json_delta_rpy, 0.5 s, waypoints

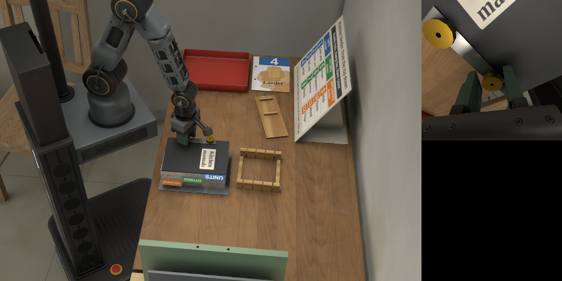R 247 -188 98, 0 0 -100, -88 -47 0, 34. Base. Camera -314 -1380 1464, 33 60 -73, 88 -48 0

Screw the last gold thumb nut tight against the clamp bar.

{"arm": {"position": {"x": -0.4, "y": -0.5, "z": -1.0}, "rotation": {"roll": -0.1, "pitch": 0.1, "yaw": -2.5}, "grip": 0.00}}
